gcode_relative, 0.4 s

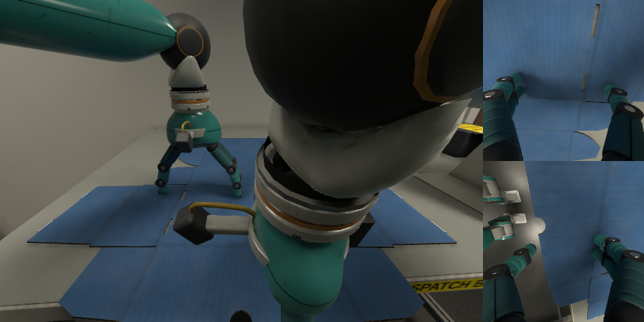R 325 -38 854, 23 -1 -97, 97 0 23, 86, tips 0 -52 145, 12 52 146, -12 52 146. L 504 79 867, 0 0 -100, 0 100 0, 126, tips 0 73 145, 12 -71 146, -12 -71 146. Base. Head 0 25. Camera 199 0 1065, 91 0 -42, 0 -100 0

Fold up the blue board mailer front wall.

T1 G91 G1 X23.9 Y0.0 Z10.3 A0.1 B-1.2 C-0.1 S84.0
T1 M100 (thumb) 0.0 1.1 0.0
T1 M100 (index) 0.0 -1.3 0.0
T1 M100 (middle) 0.0 -1.0 0.1
T2 G91 G1 X1.8 Y-0.4 Z-4.7 A0.0 B0.0 C0.0 S124.3
T2 M100 (thumb) 0.0 -1.2 -0.4
T2 M100 (index) 0.0 -0.1 0.9
T2 M100 (middle) 0.0 -0.1 1.0
